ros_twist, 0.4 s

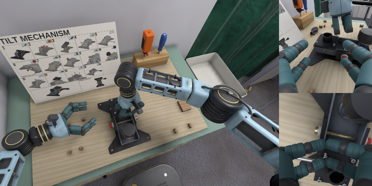R 469 79 79, -21 -4 -98, -21 98 0, 0, tips 19 -6 108, 19 7 108, -19 8 109, -19 -8 109. L 492 247 125, 24 -94 -22, -97 -25 -1, 59, tips 19 38 131, 19 -38 131, -19 -37 132, -19 38 131. Base. Camera 253 182 692, 42 -25 -87, -33 -94 11

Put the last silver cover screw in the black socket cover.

right_twist: {linear: {x: 0.001, y: -0.001, z: -0.020}, angular: {x: 0.04, y: -0.22, z: 0.00}}
right_gripper: {position: 0.000}
right_thumb: {thumb_x: 0.000, thumb_y: 0.000, thumb_z: 0.000}
right_index: {index_x: 0.000, index_y: 0.000, index_z: 0.000}
right_middle: {middle_x: 0.000, middle_y: 0.000, middle_z: 0.000}
right_ring: {ring_x: 0.000, ring_y: 0.000, ring_z: 0.000}
left_twist: {linear: {x: 0.000, y: 0.000, z: 0.000}, angular: {x: 0.00, y: 0.00, z: 0.00}}
left_gripper: {position: 0.060}
left_thumb: {thumb_x: 0.000, thumb_y: 0.000, thumb_z: 0.000}
left_index: {index_x: 0.000, index_y: 0.000, index_z: 0.000}
left_middle: {middle_x: 0.000, middle_y: 0.000, middle_z: 0.000}
left_ring: {ring_x: 0.000, ring_y: 0.000, ring_z: 0.000}
cmd_vel: {linear: {x: 0.000, y: 0.000}, angular: {z: 0.000}}
